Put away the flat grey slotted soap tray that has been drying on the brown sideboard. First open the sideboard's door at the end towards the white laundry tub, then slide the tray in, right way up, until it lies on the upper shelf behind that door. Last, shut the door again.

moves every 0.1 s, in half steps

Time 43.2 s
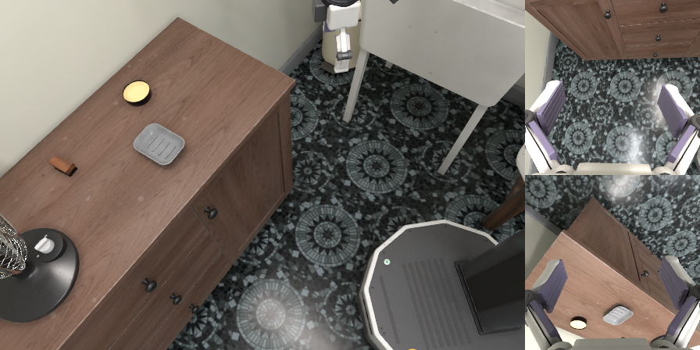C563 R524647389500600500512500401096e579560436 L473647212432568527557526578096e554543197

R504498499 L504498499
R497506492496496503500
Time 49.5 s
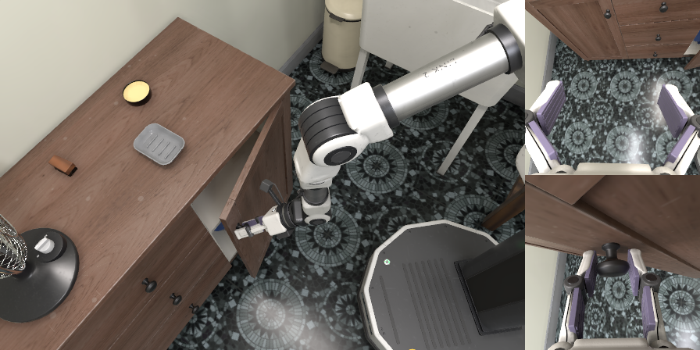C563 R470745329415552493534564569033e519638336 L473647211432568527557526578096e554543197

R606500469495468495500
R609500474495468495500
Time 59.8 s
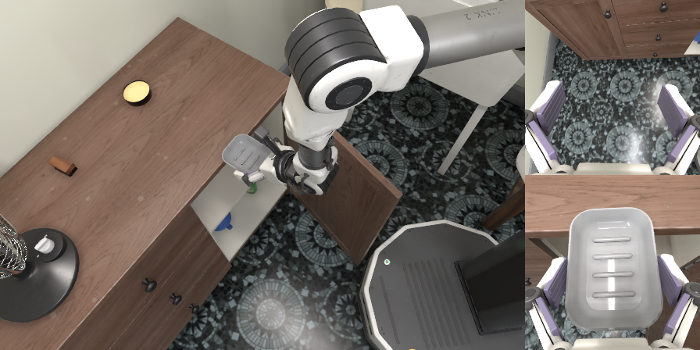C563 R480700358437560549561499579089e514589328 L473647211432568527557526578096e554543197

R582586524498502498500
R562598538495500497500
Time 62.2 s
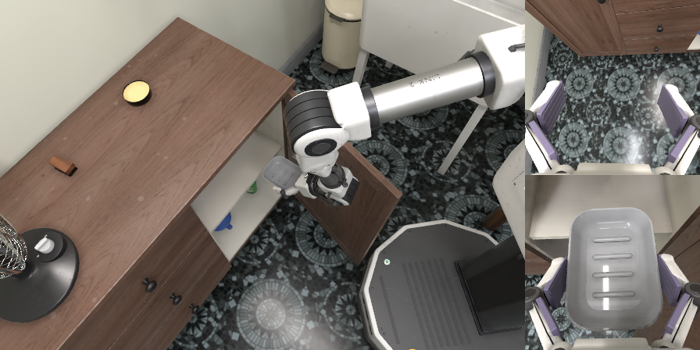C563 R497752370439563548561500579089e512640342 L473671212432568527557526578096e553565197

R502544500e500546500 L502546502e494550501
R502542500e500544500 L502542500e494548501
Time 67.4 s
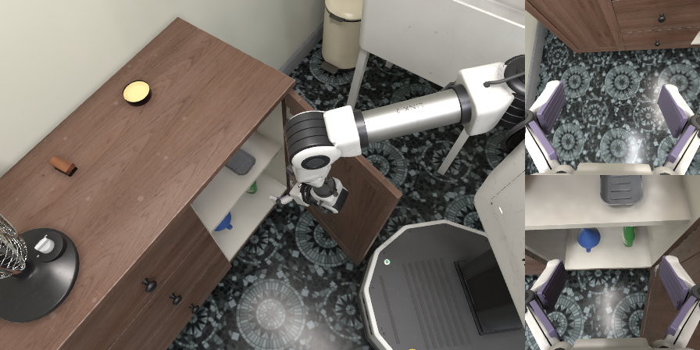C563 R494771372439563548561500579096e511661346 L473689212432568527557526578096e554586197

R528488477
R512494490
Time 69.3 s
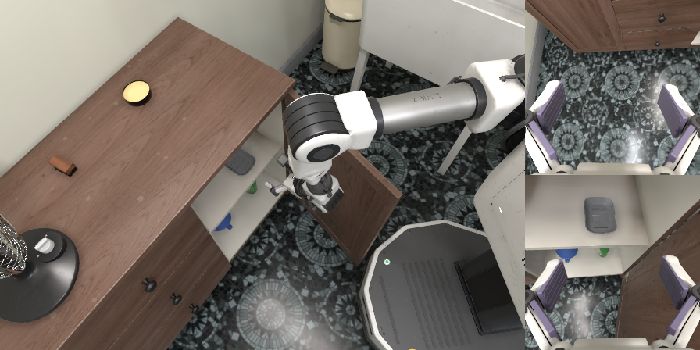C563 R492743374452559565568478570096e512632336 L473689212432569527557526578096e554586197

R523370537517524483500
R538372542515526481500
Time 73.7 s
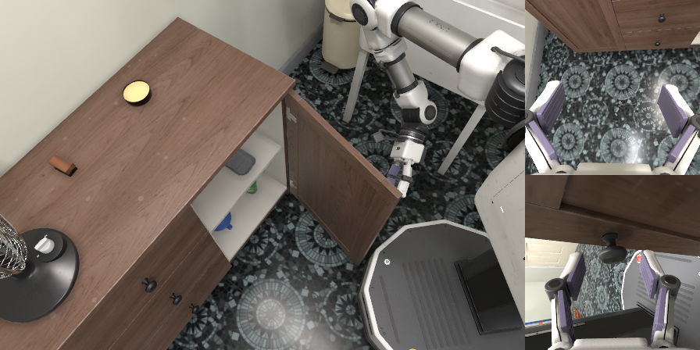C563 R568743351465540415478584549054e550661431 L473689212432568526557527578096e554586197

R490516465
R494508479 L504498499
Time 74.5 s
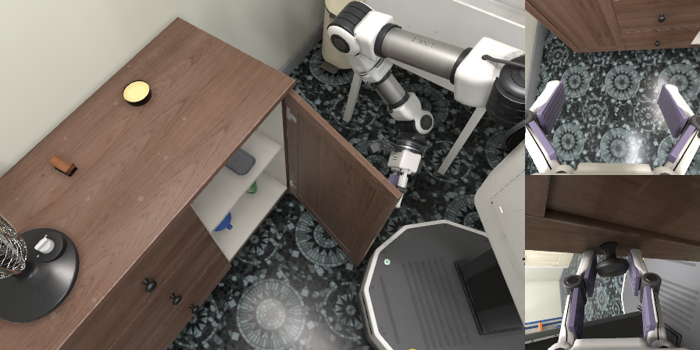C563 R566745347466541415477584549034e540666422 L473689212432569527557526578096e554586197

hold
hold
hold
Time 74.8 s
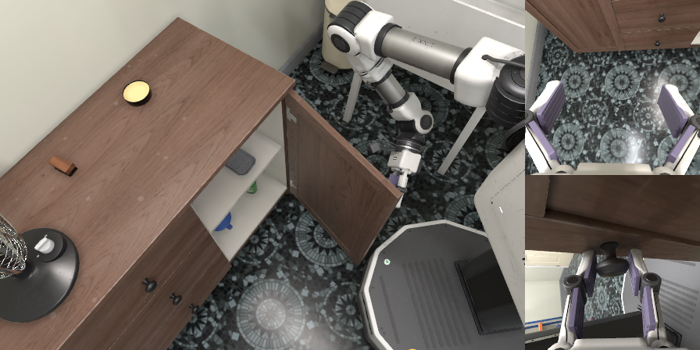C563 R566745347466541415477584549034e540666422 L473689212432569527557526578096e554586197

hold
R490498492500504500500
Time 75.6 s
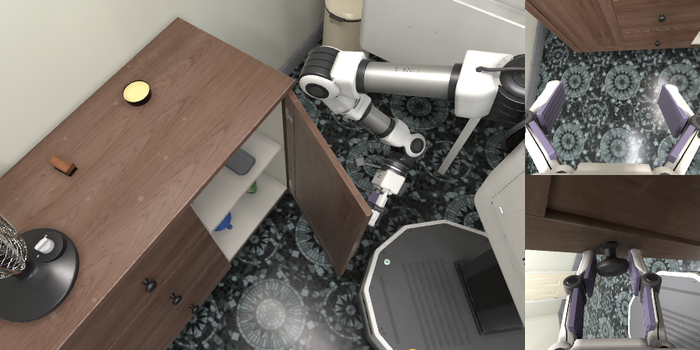C563 R547745334448542426489583554034e522670394 L473689212432569526557526578096e554586197

R404498452504528499500
R401498459502530500500
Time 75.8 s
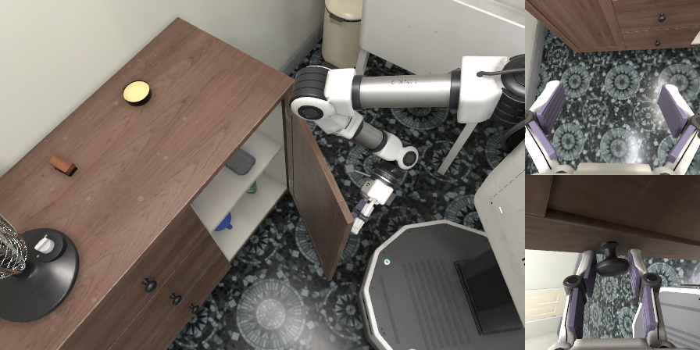C563 R536745329441543432496583556034e515667379 L473689212432569526557526578096e554586197

R398498465502530500500
R397498472502528500500
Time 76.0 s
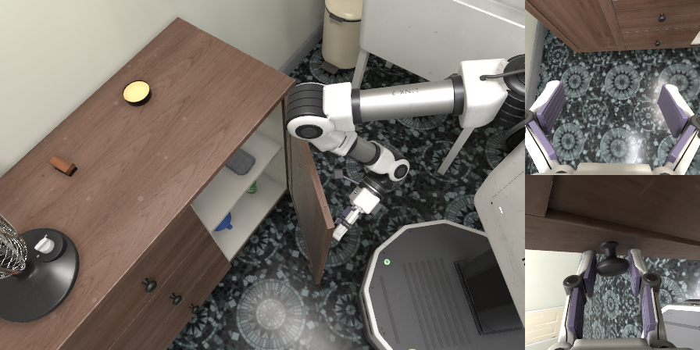C563 R525745326434544439502582557034e512663364 L473689211432569526557526578096e554586197

R394498476502528500500
R393498483504530499500 L502498502
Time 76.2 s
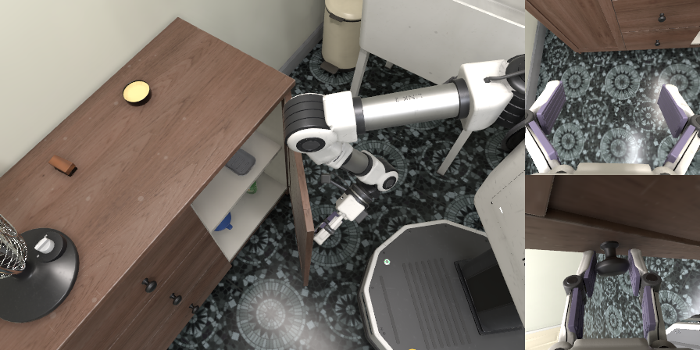C563 R514745324428544447508582557034e510657354 L473689212432569526557526578096e554586197

R392498489504530499500
R394498497502530500500
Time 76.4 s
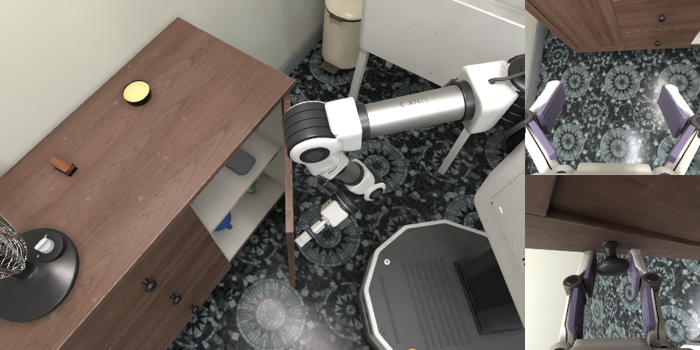C563 R503745323423545455514581557034e510652345 L473689212432569526557526578096e554586197

R393498503502530500500
R392498509502530498500
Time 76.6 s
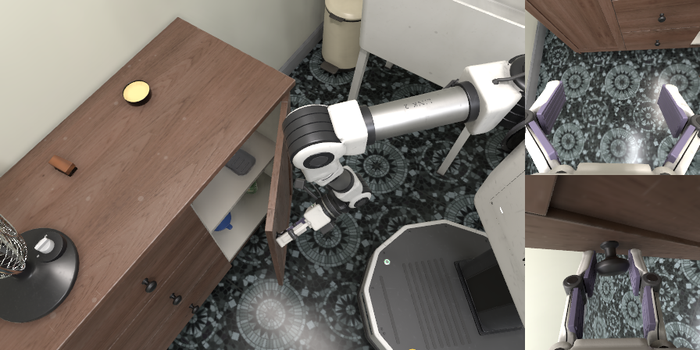C563 R491745324418545464520581555034e511647340 L473689211432568526557526578096e554586197

R395498515502530498500
R398498520502530498500
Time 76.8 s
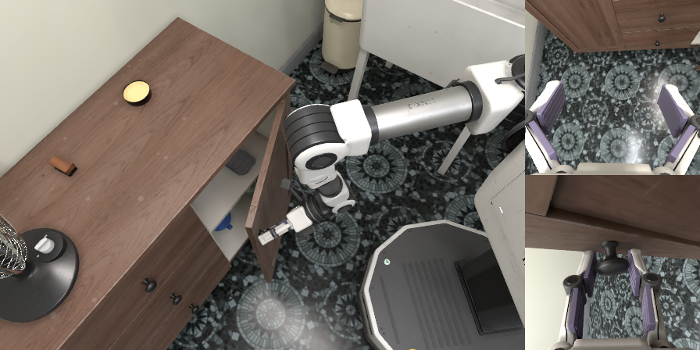C563 R480745326415546473527580553034e511644337 L473689212432568527557526578096e554586197

R399498526502530498500
R400498534502530498500
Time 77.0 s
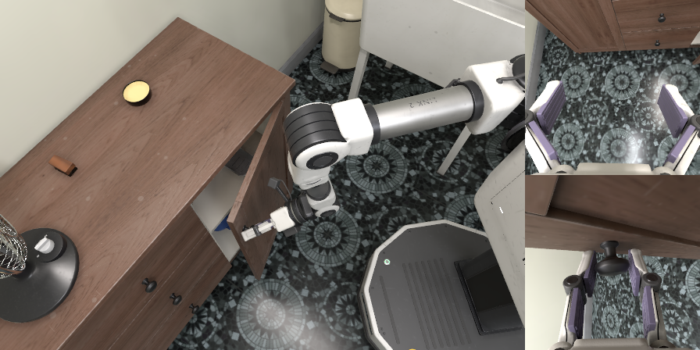C563 R469745329413547483533580550034e511642336 L473689212432568527557526578096e554586197

R402498540502530498500
R412498542501528496500
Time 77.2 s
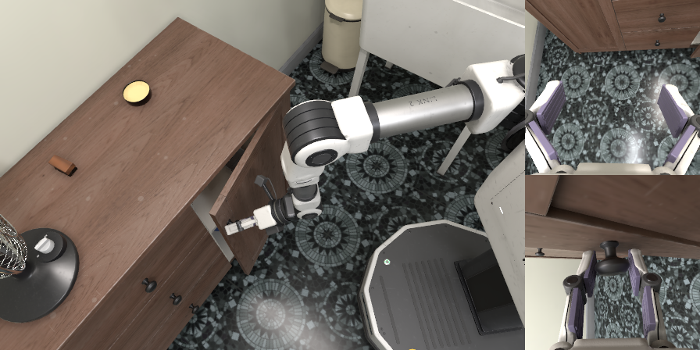C563 R459745333412547492538580547034e511641337 L473689211432568527557526578096e554586197

R424498540501526496500
R443498535502520498500
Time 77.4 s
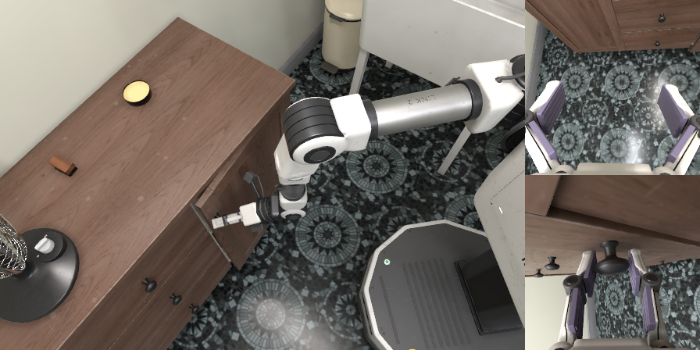C563 R450745337412548500543579544034e511641339 L473689212432569527557526578096e554586197

R460498527502514498500
R477498518502510498500
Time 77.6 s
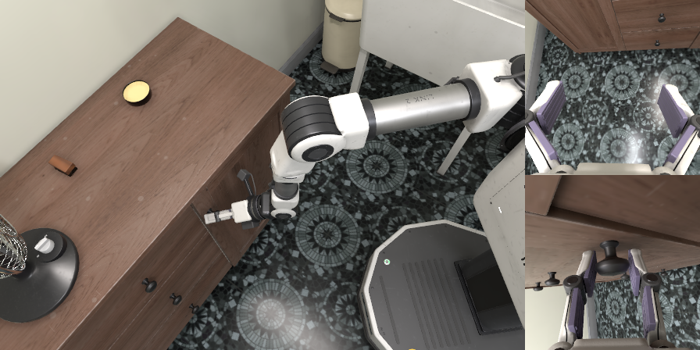C563 R446745340412548504545579542034e511642340 L473689212432569527557526578096e554586197

R486498513500508498500
hold
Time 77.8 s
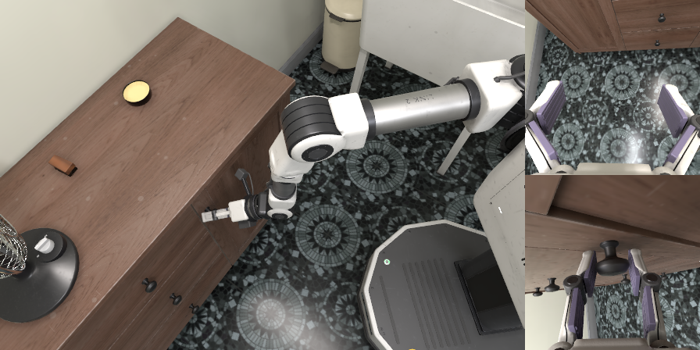C563 R445745341413548506546579541034e511642340 L473689211432568527557526578096e554586197

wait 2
R500498502
hold
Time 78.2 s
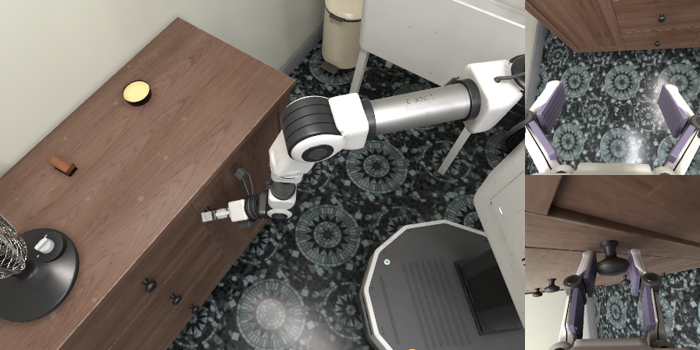C563 R445745341413548506546579541034e511642340 L473689211432568527557526578096e554586197

R502498502500502498523
hold
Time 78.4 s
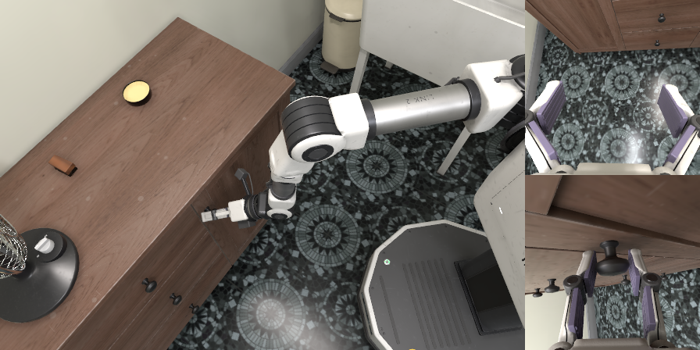C563 R445745341413548506546578541035e511642340 L473689212432568527557526578096e554586197

hold
hold
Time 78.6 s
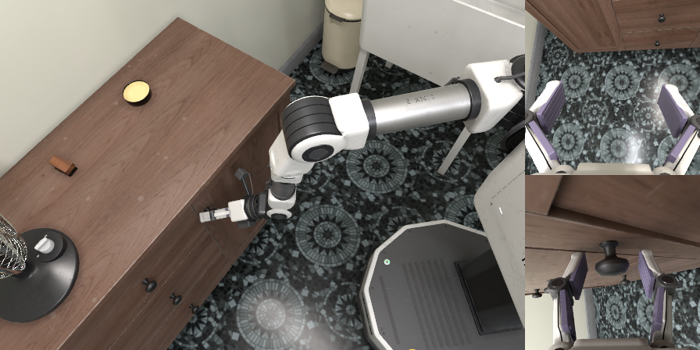C563 R445745341413549506547578541057e511642340 L473689212432568527557526578096e554586197

hold
hold
R510494498500500500515
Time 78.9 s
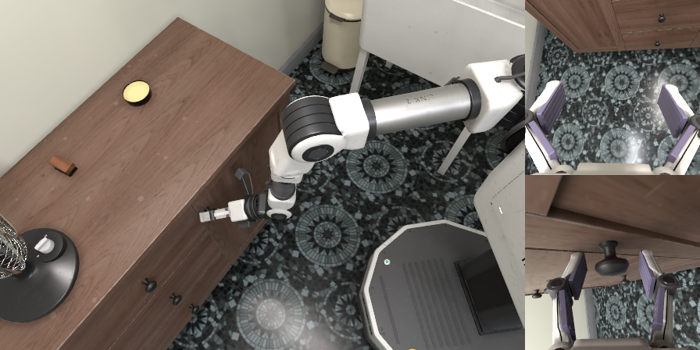C563 R445745341413549507547578541057e511642340 L473689212432568527557526578096e554586197

R526486495
R547478490500500500523
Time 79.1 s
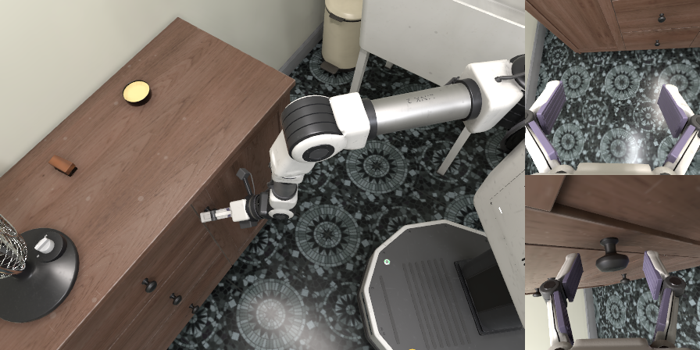C563 R447744340413549507547578541072e511640339 L473689212432569527557526578096e554586197

R568470484
R582464481500500500511
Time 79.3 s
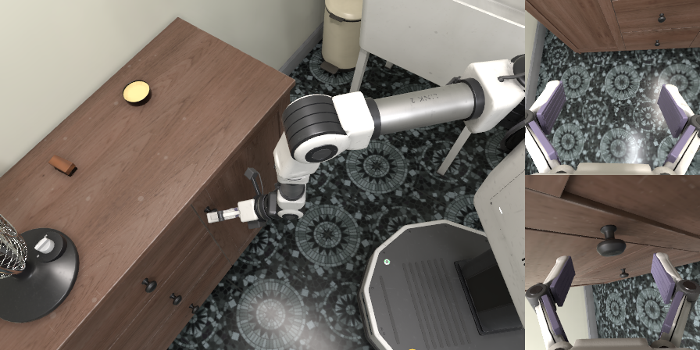C563 R454741339413549506547578541082e512636336 L473689212432569527557526578096e554586197

R584464481
R572470483500500500506
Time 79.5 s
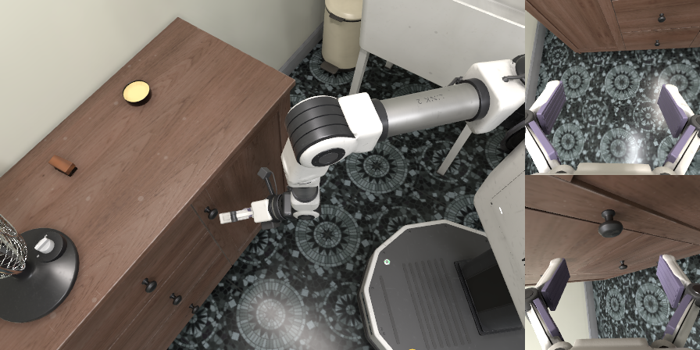C563 R463737337413549506547578541092e513632332 L473689211432568527557526578096e554586197

R553478488
R531486494
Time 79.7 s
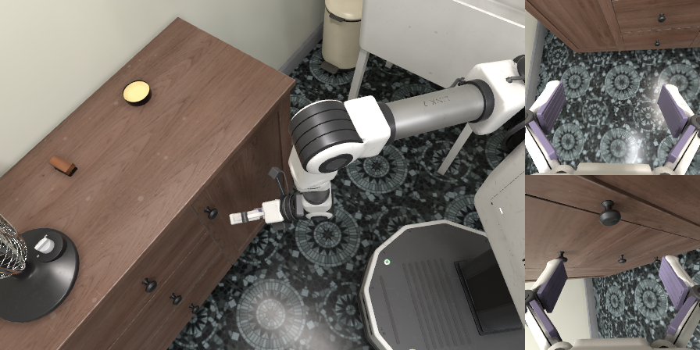C563 R469735335413549506547578541096e515630328 L473689211432568527557526578096e554586197

R514494498
R506498499
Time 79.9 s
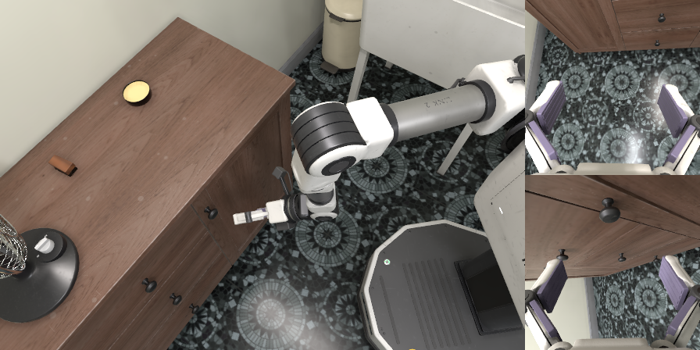C563 R470734335413549506547578541096e515629327 L473689211432568527557526578096e554586197

hold
hold
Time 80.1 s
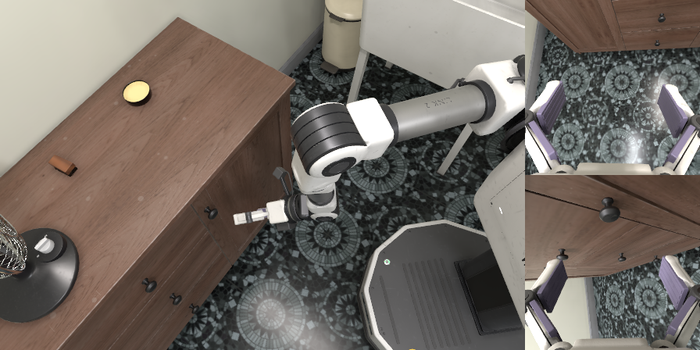C563 R470734335413549506547578541096e515629327 L473689211432568527557526578096e554586197

hold
hold
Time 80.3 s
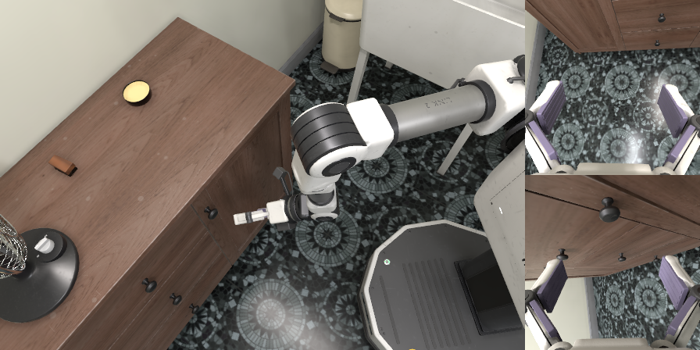C563 R470734335413549506547578541096e515629327 L473689211432568527557526578096e554586197

hold
hold
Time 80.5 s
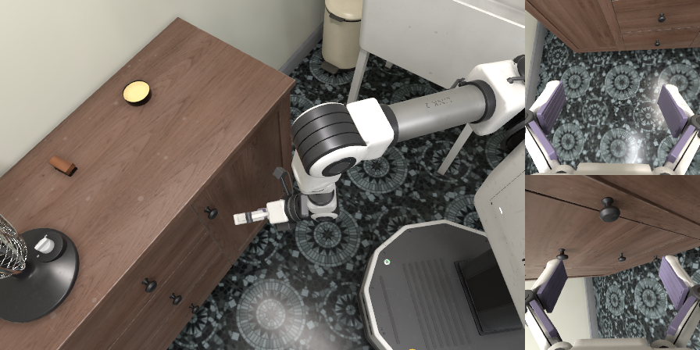C563 R470734335413549506547578541096e515629327 L473689211432568527557526578096e554586197

hold
hold
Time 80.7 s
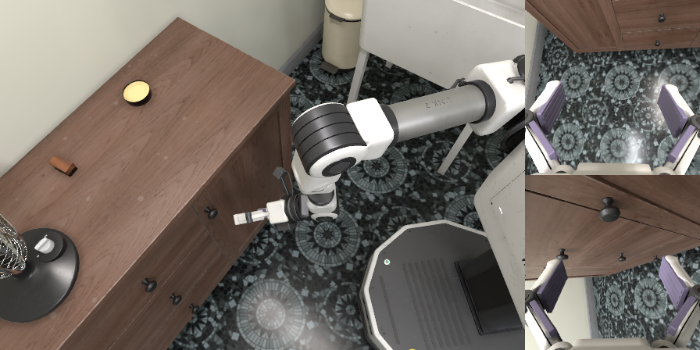C563 R470734335413549506547578541096e515629327 L473689211432568527557526578096e554586197

done
